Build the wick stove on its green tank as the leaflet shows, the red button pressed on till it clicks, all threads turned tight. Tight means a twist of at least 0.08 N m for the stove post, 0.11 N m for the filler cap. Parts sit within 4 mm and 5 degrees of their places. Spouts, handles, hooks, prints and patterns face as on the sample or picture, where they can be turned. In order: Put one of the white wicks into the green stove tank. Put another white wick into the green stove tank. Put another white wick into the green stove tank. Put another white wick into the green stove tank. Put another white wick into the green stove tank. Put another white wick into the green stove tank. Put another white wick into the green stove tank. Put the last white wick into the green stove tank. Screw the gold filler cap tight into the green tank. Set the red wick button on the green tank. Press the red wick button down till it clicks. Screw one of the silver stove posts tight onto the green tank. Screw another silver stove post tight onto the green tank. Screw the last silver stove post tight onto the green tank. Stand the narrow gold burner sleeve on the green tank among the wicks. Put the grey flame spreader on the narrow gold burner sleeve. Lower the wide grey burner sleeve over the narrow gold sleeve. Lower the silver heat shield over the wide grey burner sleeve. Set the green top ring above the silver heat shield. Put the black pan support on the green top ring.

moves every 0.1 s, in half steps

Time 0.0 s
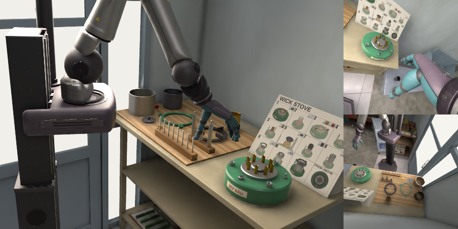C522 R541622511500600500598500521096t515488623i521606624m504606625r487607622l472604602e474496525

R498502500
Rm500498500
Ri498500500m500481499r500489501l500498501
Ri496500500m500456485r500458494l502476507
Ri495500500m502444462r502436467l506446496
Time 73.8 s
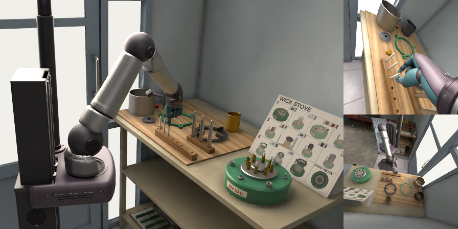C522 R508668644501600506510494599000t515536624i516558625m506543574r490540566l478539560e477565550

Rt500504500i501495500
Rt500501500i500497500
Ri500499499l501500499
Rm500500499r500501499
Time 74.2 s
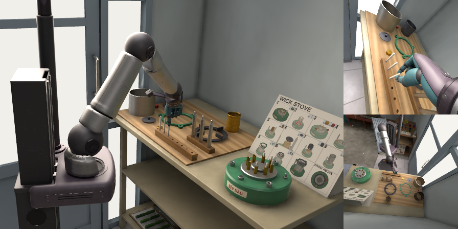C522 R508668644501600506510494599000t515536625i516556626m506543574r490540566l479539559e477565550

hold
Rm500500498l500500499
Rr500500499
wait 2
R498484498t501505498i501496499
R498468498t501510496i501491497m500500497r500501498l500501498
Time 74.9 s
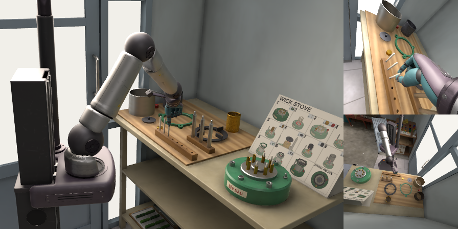C522 R508668644500600506510494599000t515537624i516556625m506543572r490540564l479539558e477565550

R498446498t502512496i502488496r500500497l501501497
R501434492500502500500t501511496m501500497
R517430477500506500500m501500497r500500497l501501498
R535434456500510500500m500500497r500500497l500500498
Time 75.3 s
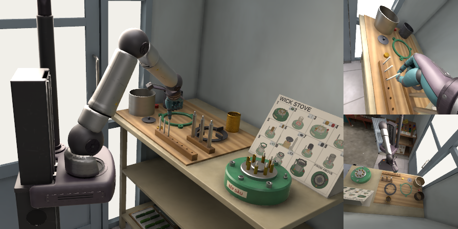C522 R508659643501600506511494599000t515538624i517555625m507544569r490540561l479540555e472562548

R558444430500516500500m500500497l500500498
R574452410500518500500m500500497r500501497l500500498
R585462396500520500500
R588468391500520500500m500501497l500501498
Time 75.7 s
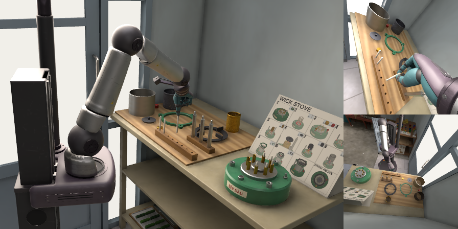C522 R519651631501600506520494598000t515538623i517555625m507544565r490541558l479540553e468558540

R590472389500520500500
R590474389500520500500r499501499
R590474389500522500500
R590474389500522500500
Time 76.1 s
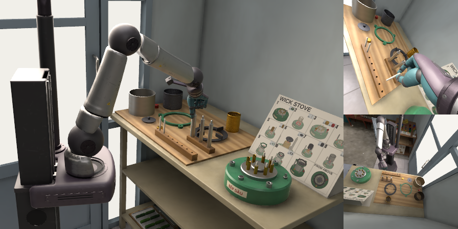C522 R534646614502600506531494595000t515538623i517555625m507545563r490542557l478541551e467557533

R590476389500522500500
R590476389500520500500
R591476387500520500500
R592476389498520500500
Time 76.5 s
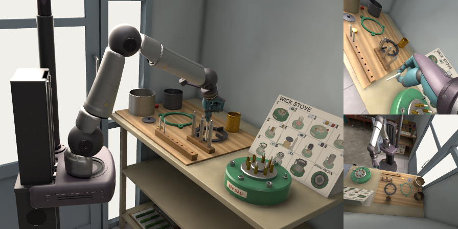C522 R548642597502600506542494591000t515538623i517555625m507545563r490542557l478541551e468557529

R592476389498520500500
R590476389498522500500e522510490
R591476387500522500500e527512489
R590476389500522498500
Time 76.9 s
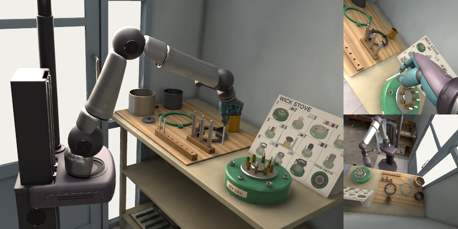C522 R563638579503600505552495585000t515538623i517555625m507545563r490542557l478541551e471558527

R590480389500520498500
R590486391500520498500t503511497r500501499
R580498401500518500500
R567510415500516500500
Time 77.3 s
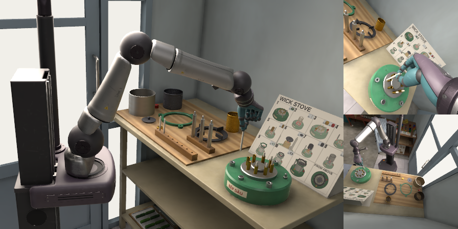C522 R578635563504600505561494579000t516538624i517555625m507545563r490543556l478541551e478561524

R543518443500512500500
R525522466
R511518486
R503512494
